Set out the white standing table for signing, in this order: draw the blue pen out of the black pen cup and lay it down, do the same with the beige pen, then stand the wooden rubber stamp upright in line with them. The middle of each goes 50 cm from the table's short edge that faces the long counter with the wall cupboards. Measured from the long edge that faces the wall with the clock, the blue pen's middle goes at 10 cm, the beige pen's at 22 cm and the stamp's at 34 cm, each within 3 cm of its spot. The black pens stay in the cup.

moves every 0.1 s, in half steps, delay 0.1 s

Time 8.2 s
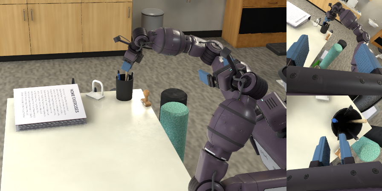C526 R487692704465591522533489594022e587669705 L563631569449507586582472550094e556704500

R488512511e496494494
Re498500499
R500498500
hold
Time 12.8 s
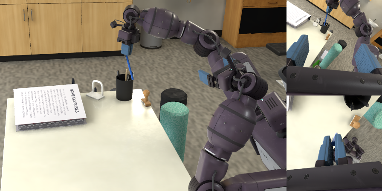C526 R488669688491600499555506583008e575649680 L563631569449507586582472550094e556704500

R532536416463526472500
R531544413463526472500
R531550411463526472500
R531556411465526473500
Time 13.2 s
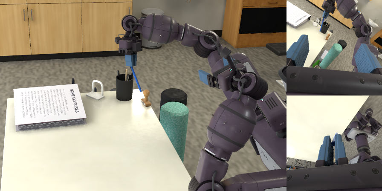C526 R495677670509596474571512569008e575651682 L563631569449507586582472550094e556704500

R531562413465524473500
R528566415466524475500
R528570415468524476500
R528570416468524476500
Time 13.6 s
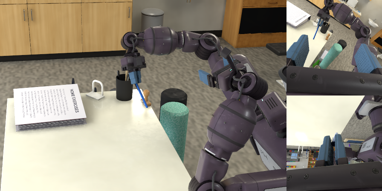C526 R501690652519585450584512553008e577656689 L563631569449507586582472550094e556704500

R527570418468522476500
R524572426471522479500
R522574433473520480500
R518576445476518483500
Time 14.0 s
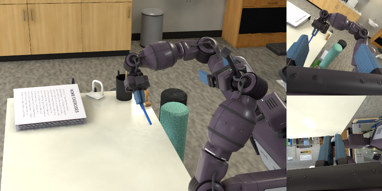C526 R506705636523569431593506537008e578662695 L563631569449507586582472550094e556704500

R513578456481514487500
R511580470486512491500
R508576477488510492500
R505562487491506495500
